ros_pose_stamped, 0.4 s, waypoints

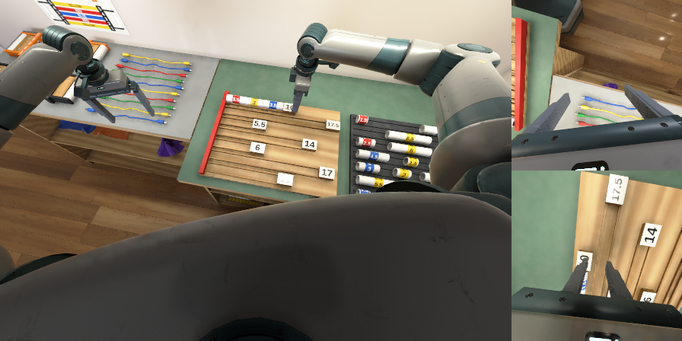R 614 -284 895, 1 0 -100, -92 39 -1, 42. L 648 329 948, 0 0 -100, 0 100 0, 128. Base. Head -12 68. Camera 113 -12 1532, 37 -8 -93, -21 -98 0
right_pose: {position: {x: 0.6145, y: -0.2837, z: 0.8946}, orientation: {x: -0.554, y: 0.833, z: -0.004, w: 0.003}}
right_gripper: {position: 0.0418}
left_pose: {position: {x: 0.6484, y: 0.3288, z: 0.9476}, orientation: {x: 0.000, y: -1.000, z: 0.001, w: 0.001}}
left_gripper: {position: 0.1280}
base: {forward: 0.0000, left: 0.0000, turn_left: 0.000}
head: {pan: -0.210, tilt: 1.179}

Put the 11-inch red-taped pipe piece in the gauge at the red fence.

right_pose: {position: {x: 0.4954, y: -0.4026, z: 0.8940}, orientation: {x: -0.554, y: 0.833, z: -0.001, w: -0.002}}
left_pose: {position: {x: 0.6483, y: 0.3284, z: 0.9474}, orientation: {x: 0.000, y: -1.000, z: 0.000, w: 0.001}}
head: {pan: -0.207, tilt: 1.179}
